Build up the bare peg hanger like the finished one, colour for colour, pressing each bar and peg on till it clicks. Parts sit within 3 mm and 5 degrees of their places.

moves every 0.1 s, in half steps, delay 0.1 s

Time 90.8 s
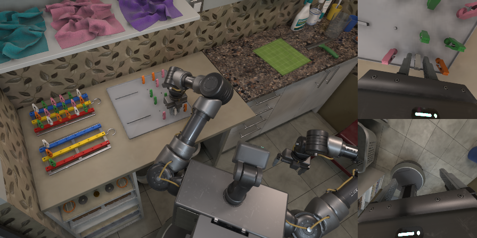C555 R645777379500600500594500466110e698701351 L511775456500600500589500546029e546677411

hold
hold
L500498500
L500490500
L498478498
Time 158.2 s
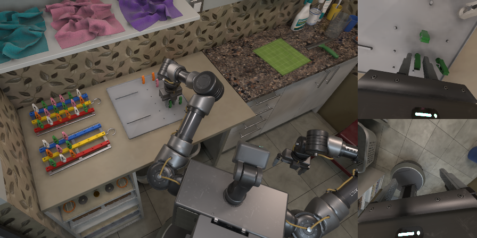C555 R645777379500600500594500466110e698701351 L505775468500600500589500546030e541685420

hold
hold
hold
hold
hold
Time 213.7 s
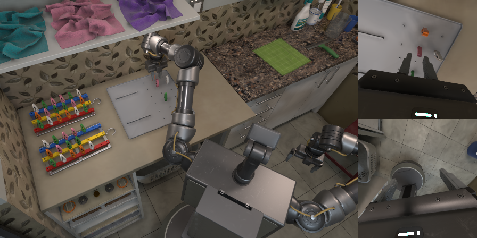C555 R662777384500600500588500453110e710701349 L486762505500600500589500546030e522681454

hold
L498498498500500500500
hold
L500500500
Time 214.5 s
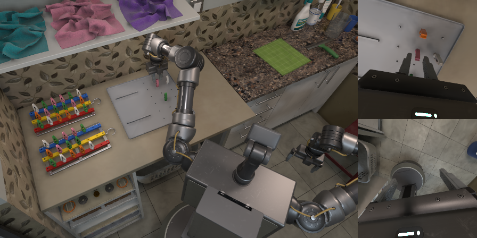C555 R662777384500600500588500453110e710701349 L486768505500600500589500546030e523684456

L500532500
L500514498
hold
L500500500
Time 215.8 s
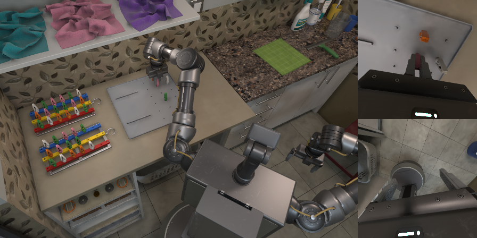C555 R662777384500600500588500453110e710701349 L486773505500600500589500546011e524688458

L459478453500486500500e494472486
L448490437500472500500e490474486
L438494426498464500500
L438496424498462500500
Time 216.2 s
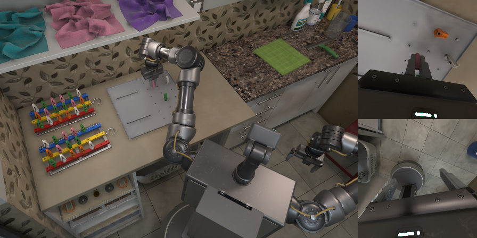C555 R662777384500600500588500453110e710701349 L479769497500600501584500554011e523683455

L438496424500460500500
L438496426500460500500
L438496426498460500500
L438496426498460500500e464482493
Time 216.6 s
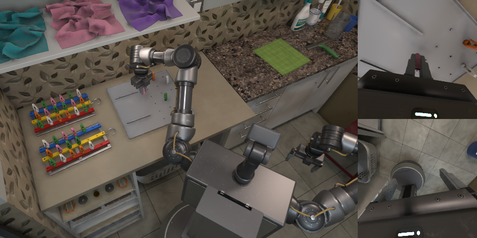C555 R662777384500600500588500453110e710701349 L468768483500600501569499572011e520680454

L438496426500460500500e460482491
L438494426500460500500e456484489
L438496426498462500500e454488491
L438496426498460502500e450488489
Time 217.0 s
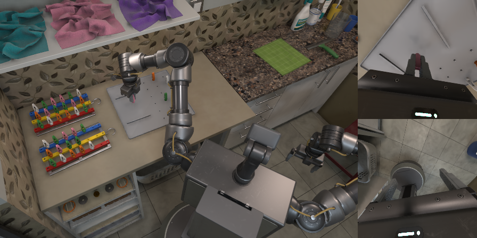C555 R662777384500600500588500453110e710701349 L454767467501600501543499590011e511677452

L438496428500460502500
L438496426500460500500
L436494426500462500500
L438496426498462500500
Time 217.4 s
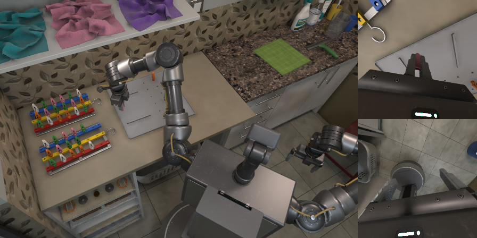C555 R662777384500600500588500453110e710701349 L441766452500600501517499599011e500674449

L438496426498460500500
L440496426500460500500
L438496426500460500500
L438496426500460500500e433490464
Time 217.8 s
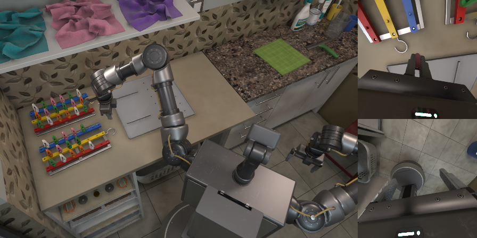C555 R662777384500600500588500453110e710701349 L429765437500600500489500599011e487673445

L438496426498462502500e435490460
L438496426498462502500e437494460
L440496428500462502500
L444498433500464500500
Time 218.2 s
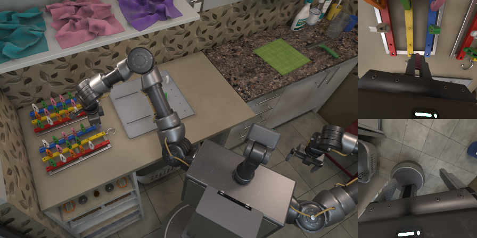C555 R662777384500600500588500453110e710701349 L417765422500600500462500593011e474671437

L457508449500478500500
L471518467
L486516486
hold
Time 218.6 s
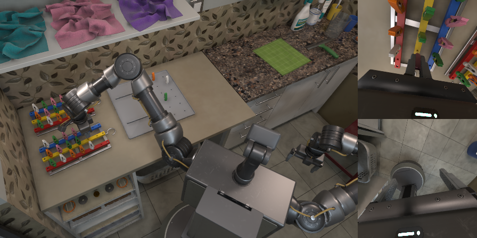C555 R662777384500600500588500453110e710701349 L408766411500600500447500585011e463673430

hold
hold
hold
L500504500
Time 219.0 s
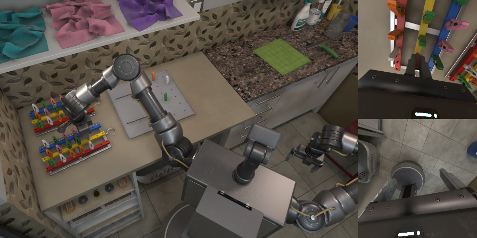C555 R662777384500600500588500453110e710701349 L407767410500600500448500585011e463673430

L500510500
L500520500
L500526500
L502528500
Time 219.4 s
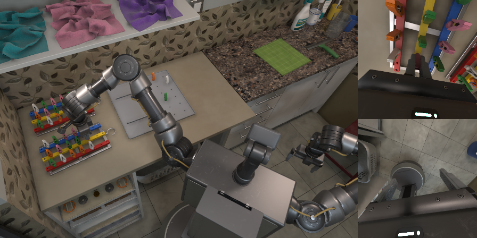C555 R662777384500600500588500453110e710701349 L407769410500600500448500585011e462674431

L502532500
L502528500
L502524500
L502510500
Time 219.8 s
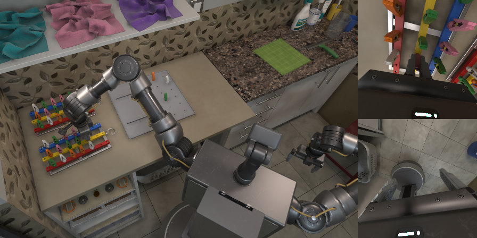C555 R662778384500600500588500453110e710701349 L407770410499600500448499585011e461676432

L502496500
L502494500
hold
hold
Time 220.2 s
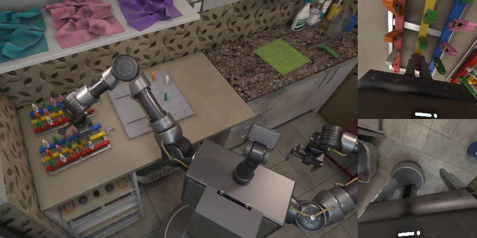C555 R661777384500600500588500453110e710701349 L407770410500600500448500585011e462675431

hold
hold
hold
L500498500
L500500500500500500519
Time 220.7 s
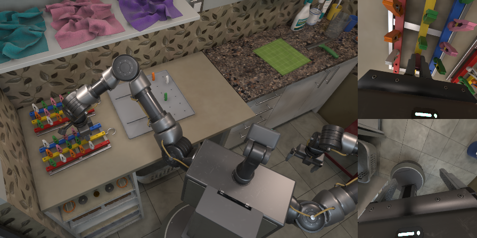C555 R661777384500600500588500453110e710701349 L407770410500600500448500585011e462675431

hold
hold
hold
L500496500
L500470500
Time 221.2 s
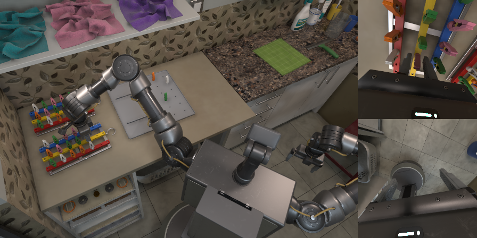C555 R662777384500600500588500453110e710701349 L407770410500600500448500585030e462675431

L502442500
L506428502
L514434508
L531460523500506500500
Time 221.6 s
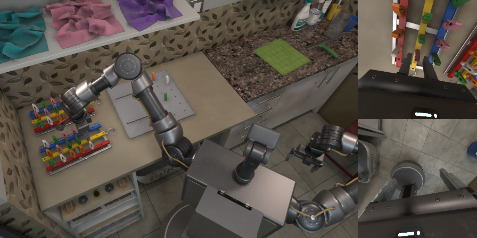C555 R662777384500600500588500453110e710701349 L408761410500600500448500585030e465670429

L553486539500516500500e557484525
L567500552500528500500
L573502554500536500500
L573504554500540500500
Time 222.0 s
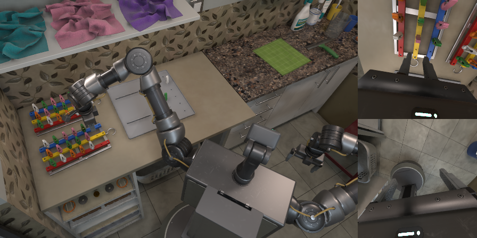C555 R662777384500600500588500453110e710701349 L416756417500600500456500590030e476667434

L573504554500540498500
L573504554500540498500
L573504554500540500500
L573504554500540500500
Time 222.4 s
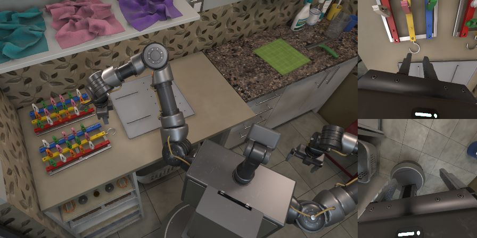C555 R662777384500600500588500453110e710701349 L431757429500600500483500599030e491668442

L573504554500540500500
L571504554500540498500e572504512
L573506554500540498500
L573504554500540498500
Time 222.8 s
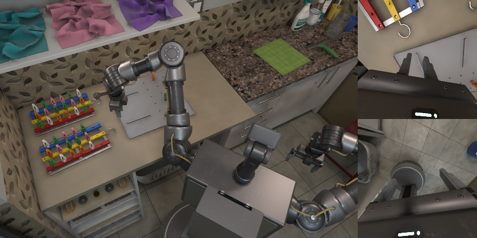C555 R662777384500600500588500453110e710701349 L446758440500600500511500599030e506671447

L573504554500540500500
L573504554502540500500
L573504554502540500500
L571504552500538498500
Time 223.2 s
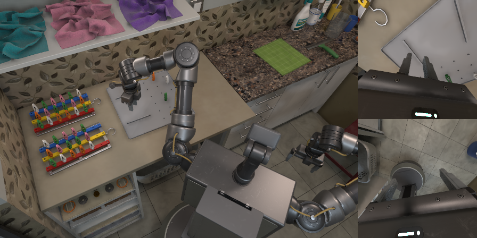C555 R662777384500600500588500453110e710701349 L460759451500600500539500592030e521673449

L571504554500540500500e560506492
L573504554500540500500e555492479
L573504554500540500500e549490477
L573504554500540498500e544498483
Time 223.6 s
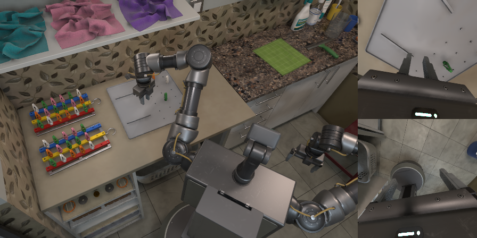C555 R662777384500600500588500453110e710701349 L474760462500600500562501578030e534674447

L571504554502540500500
L573504556502540500500
L571504554500538500500
L561508544500528498500
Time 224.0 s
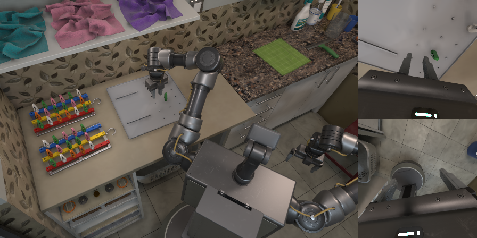C555 R662777384500600500588500453110e710701349 L489760473499600500582500558030e543675445

L545514533500516498500
L524512519
hold
hold
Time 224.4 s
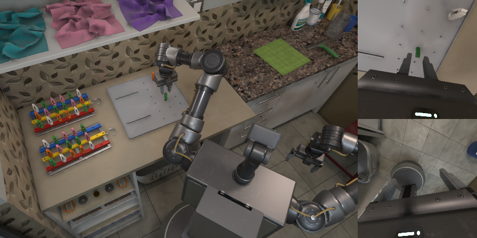C555 R662777384500600500588500453110e710701349 L499763480500600499589500546030e548678445

L500498498
hold
hold
L500534500
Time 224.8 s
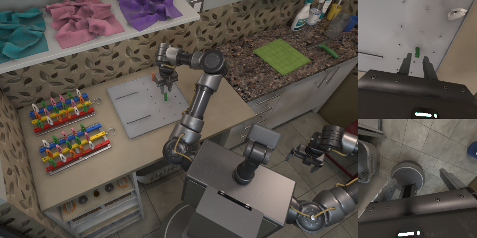C555 R662777384500600500588500453110e710701349 L499762480500600500589500546030e548678445

L498562500
L498566500e503538524
L498544502e502522514
L500522500
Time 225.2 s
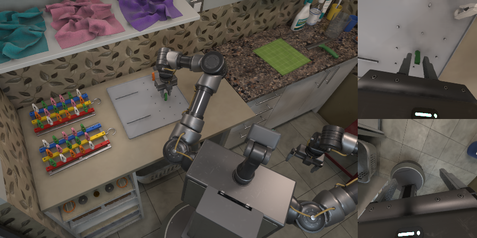C555 R662777384500600500588500453110e710701349 L499770480500600500589500546030e548684448

L500510498
hold
hold
hold
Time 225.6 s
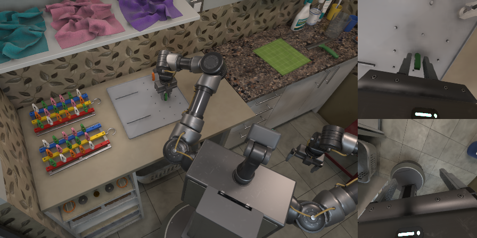C555 R662777384500600500588500453110e710701349 L499775480500600500589500546030e548686450

L500498500500502500470
hold
hold
hold
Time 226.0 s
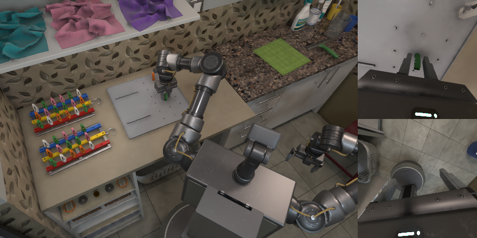C555 R662777384500600500588500453110e710701349 L499775480500600500589500545030e548686450

hold
hold
L500496500
L500486500
L494476494
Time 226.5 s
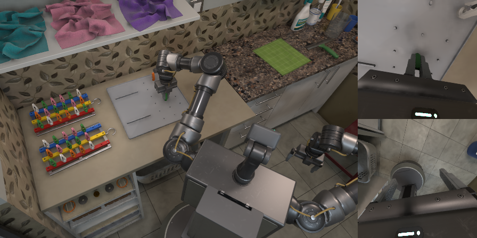C555 R662777384500600500588500453110e710701349 L499775480500600500589500545011e548686449

L482470482
L469474467500492500500
L453484453500478500500
L443494445500466500500
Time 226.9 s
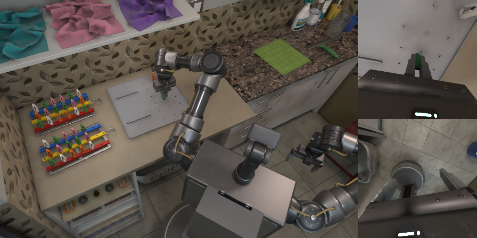C555 R662777384500600500588500453110e710701349 L496769477500600500588500547011e547682448

L440496440500462500500e466482503
L441496442500462500500e462482503
L441496442498460500500e460484505
L441496442498460500500e458486505
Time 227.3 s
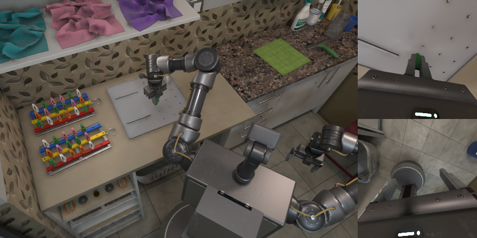C555 R662777384500600500588500453110e710701349 L484768466500600501574499567011e540679448

L441496442500460500500e454486505
L442496440500462502500e452486503
L441494442500462502500
L443494443498460500500
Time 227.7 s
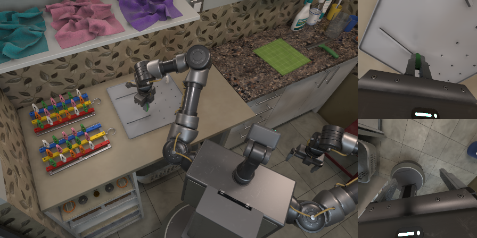C555 R662777384500600500588500453110e710701349 L472767454500600501553499585011e531676449

L441496442498460500500
L441498442500460500500
L442496440500460500500
L444496441500462500500
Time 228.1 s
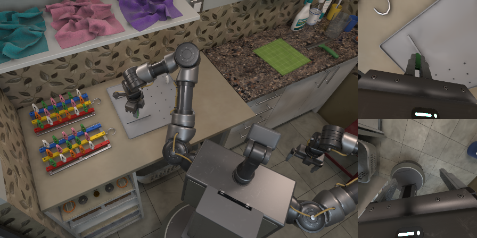C555 R662777384500600500588500453110e710701349 L461767442500600500528500596011e519673449

L443496443498462500500
L441496442498460500500
L441496442500460500500
L441496442500460502500e431486478
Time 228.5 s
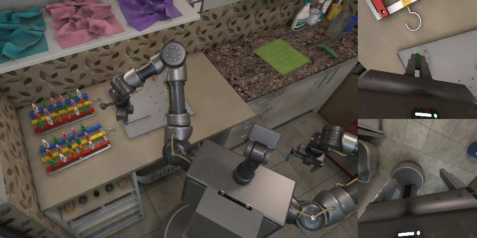C555 R662777384500600500588500453110e710701349 L451766432500600500504500600011e504671447

L441496442500462502500e431488474
L443494443500462500500
L442496440500460500500
L441496444500460500500
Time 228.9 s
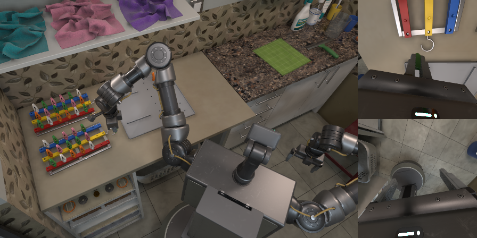C555 R662777384500600500588500453110e710701349 L438765418500600500473500596011e490669442

L441496444498462500500
L451502451498470500500
L465514463
L481518479500496502500
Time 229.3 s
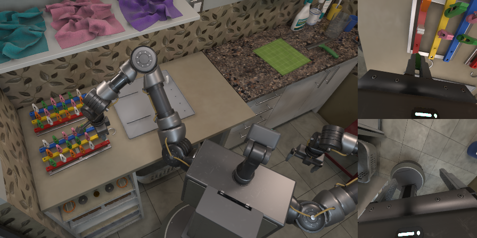C555 R662777384500600500588500453110e710701349 L428764408501600500451500587011e476669436

L492512494
hold
hold
hold
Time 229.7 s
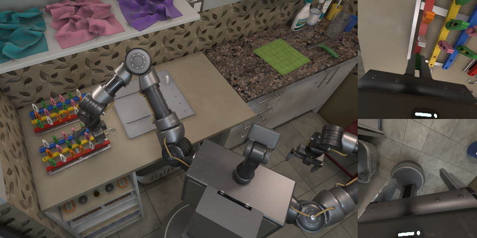C555 R662777384500600500588500453110e710701349 L424767404500600500447500585011e472671435

L500504498
L500510498
L500518498
L500524500
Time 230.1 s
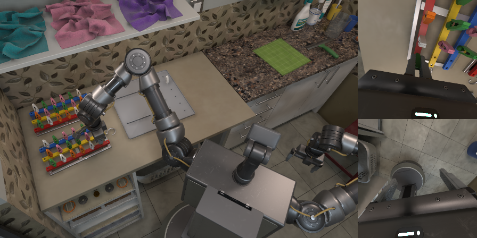C555 R662777384500600500588500453110e710701349 L424768404500600500448500585011e472671435

L500528500
L500530500
L500524500
L500522500
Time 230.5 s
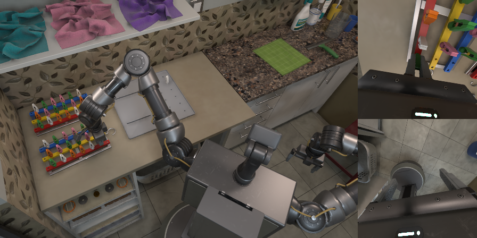C555 R662778384500600500588500453110e710701349 L424770404499600500448500585011e470673436

L500510500
L500498500
L500494500
hold
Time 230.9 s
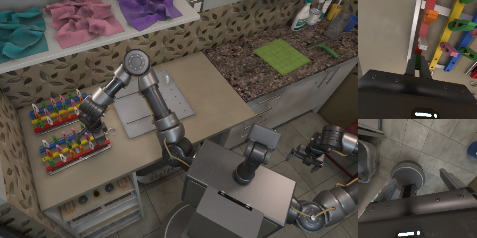C555 R662778384500600500588500453110e710701349 L424770404500600500448500585011e471673436

hold
hold
hold
L500500500
L500502500500500500519
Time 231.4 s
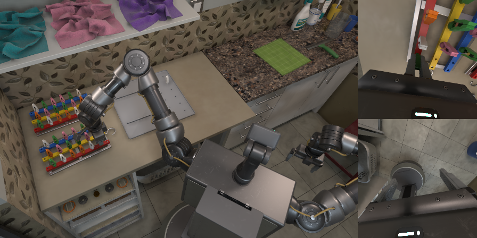C555 R662777384500600500588500453110e710701349 L424770404500600500448500585011e471672436

hold
hold
hold
L500496500
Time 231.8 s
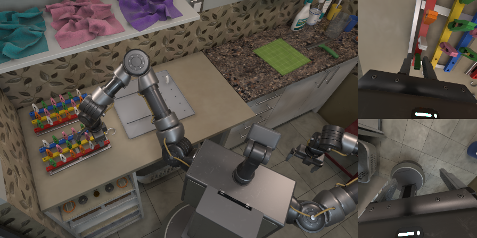C555 R662777384500600500588500453110e710701349 L424770404500600500448500585030e471673436

L500470500
L502440500
L504426504
L508434512e540462485
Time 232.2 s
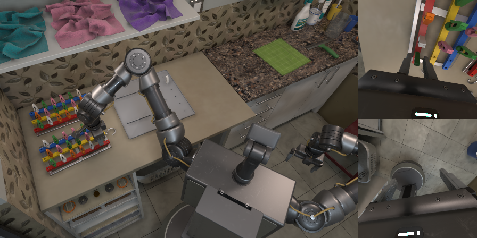C555 R661777384500600500588500453110e710701349 L424765404500600500448500585030e473670435

L519460539500508500500
L530486563500518500500
L540500581500528500500
L546504589500534500500
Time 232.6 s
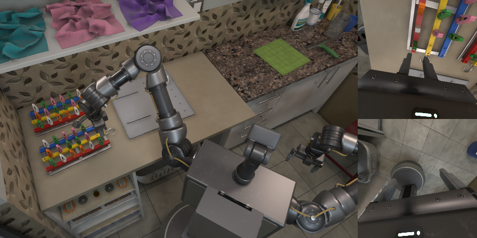C555 R662777384500600500588500453110e710701349 L427755411500600500452500588030e483665435

L546504589500538500500
L546504589500540500500
L544504587502540498500
L546504589502542498500e554508517
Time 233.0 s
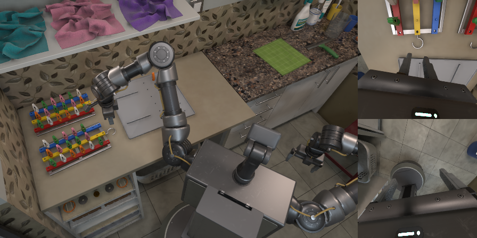C555 R662777384500600500588500453110e710701349 L436756429500600499476500597030e496667443

L546504589502540500500e550508513
L546504589500540500500e548510513
L544504589500540500500
L544504589500540500500
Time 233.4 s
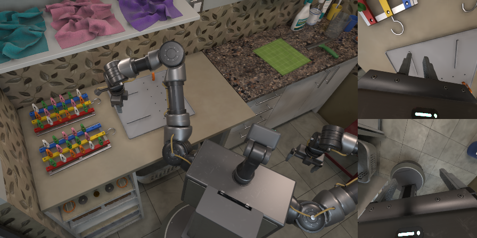C555 R662777384500600500588500453110e710701349 L445757447500600500504500600030e506670446

L546504589502540500500
L546504587502540500500
L546504587502540500500
L544504589500540500500
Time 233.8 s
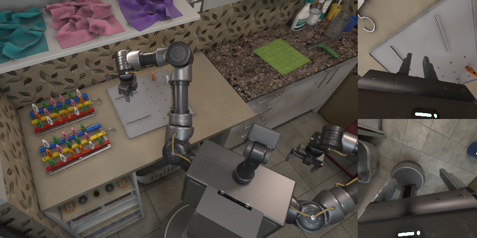C555 R662777384500600500588500453110e710701349 L454758465500600500532500595030e513673449

L544506591500540498500e508512508
L544506589502540498500e502512508
L544504589502540500500e498514510
L544504587502540500500e494518512
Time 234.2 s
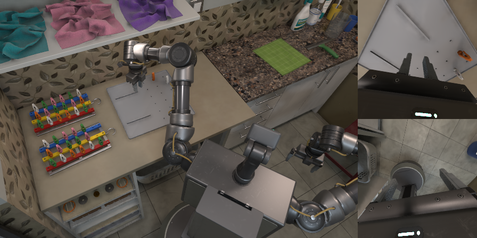C555 R662777384500600500588500453110e710701349 L463759484500600500557500582030e515676451

L546504589500540500500e482510508
L544506589500540500500e472512509
L544504591502540500500
L542506585502538498500
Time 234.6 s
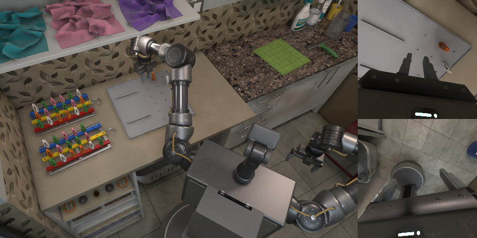C555 R662777384500600500588500453110e710701349 L472760502500600499578501563030e512679453

L536508571502526498500
L527512553502516500500
L513510528
hold
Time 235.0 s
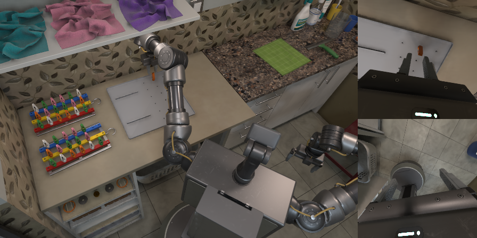C555 R662777384500600500588500453110e710701349 L479762517500600500589500546030e505686457

hold
hold
L500532500
L500564500
